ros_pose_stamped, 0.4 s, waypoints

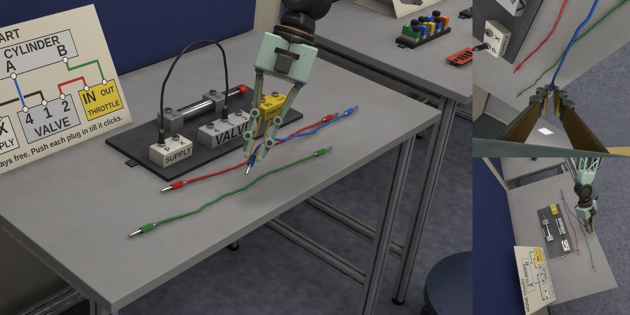R 865 -355 117, 49 12 -86, -51 85 -17, 12. Camera 1991 543 977, -65 -55 -52, -68 73 8
pose: {position: {x: 0.8654, y: -0.3551, z: 0.1173}, orientation: {x: -0.277, y: 0.924, z: -0.011, w: 0.261}}
gripper: {position: 0.0120}

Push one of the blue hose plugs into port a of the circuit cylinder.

pose: {position: {x: 0.8937, y: -0.3241, z: 0.1355}, orientation: {x: -0.382, y: 0.910, z: -0.077, w: 0.143}}
gripper: {position: 0.0000}
